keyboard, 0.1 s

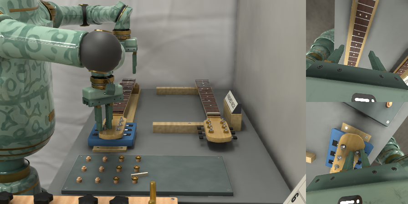R -148 418 1143, 0 100 0, -82 0 -57, 21. L -116 328 1501, 0 100 0, 100 0 -3, 75. Base. Camera 469, 0 29 96, 100 1 0

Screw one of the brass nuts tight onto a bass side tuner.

R> r6 q2 z9
